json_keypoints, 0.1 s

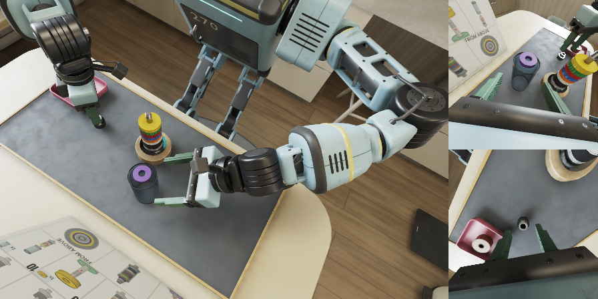R 524 -114 913, 1 -1 -100, 62 78 0, 50. L 589 148 948, 33 -75 -57, -91 -41 0, 82. Base. Camera 742 280 1476, -48 -11 -87, -49 86 16
{"right": {"points": [522.5, -113.6, 1033.3, 502.0, -141.6, 913.3, 545.5, -87.1, 913.4]}, "left": {"points": [549.3, 238.5, 1016.4, 542.7, 127.7, 947.9, 636.1, 169.1, 948.2]}, "base": [0.0, 0.0, 0.000]}

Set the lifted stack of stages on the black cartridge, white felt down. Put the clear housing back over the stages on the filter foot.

{"right": {"points": [523.3, -114.0, 1000.3, 502.9, -141.8, 880.2, 546.5, -87.3, 880.5]}, "left": {"points": [562.6, 207.4, 999.4, 556.1, 96.6, 930.9, 649.5, 138.1, 931.2]}, "base": [0.1, 0.0, 0.000]}
